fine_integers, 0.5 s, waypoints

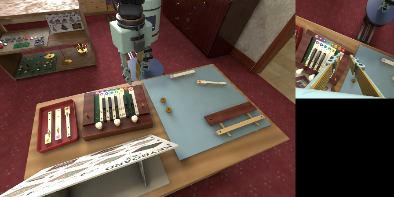R 782 -307 894, -3 -1 -100, -24 97 -1, 38. Camera 1246 -414 1332, -58 23 -78, 33 94 2
78161,-30706,89398,3798,-30902,163,3844

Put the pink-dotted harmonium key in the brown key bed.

74961,-15971,89472,15180,-27362,129,3847
